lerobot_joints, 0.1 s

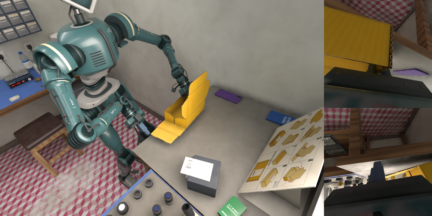R joints 49 29 -112 120 -4 -97 114, 341 -99 21, 70 -10 -71, 13 99 -2, 0. L joints 36 52 -68 105 24 -47 61, 497 212 33, 61 -18 -78, 12 98 -13, 9. Torso joints 431. Base. Camera 792 -579 729, -43 63 -65, 87 47 -12
{"right_j1.pos": 49.4, "right_j2.pos": 28.8, "right_j3.pos": -111.7, "right_j4.pos": 120.1, "right_j5.pos": -3.6, "right_j6.pos": -96.8, "right_j7.pos": 113.6, "right_grip.pos": 0, "left_j1.pos": 36.2, "left_j2.pos": 52.4, "left_j3.pos": -68.3, "left_j4.pos": 105.2, "left_j5.pos": 24.2, "left_j6.pos": -46.7, "left_j7.pos": 61.2, "left_grip.pos": 8, "t1.pos": 430.7, "forward.pos": 0.0, "left.pos": 0.0, "turn_left.pos": 0.0}

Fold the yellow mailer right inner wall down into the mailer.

{"right_j1.pos": 50.1, "right_j2.pos": 29.2, "right_j3.pos": -110.9, "right_j4.pos": 119.2, "right_j5.pos": -2.8, "right_j6.pos": -95.3, "right_j7.pos": 112.9, "right_grip.pos": 0, "left_j1.pos": 36.2, "left_j2.pos": 52.4, "left_j3.pos": -68.3, "left_j4.pos": 105.1, "left_j5.pos": 24.3, "left_j6.pos": -46.5, "left_j7.pos": 61.2, "left_grip.pos": 0, "t1.pos": 430.7, "forward.pos": 0.1, "left.pos": 0.0, "turn_left.pos": 0.0}
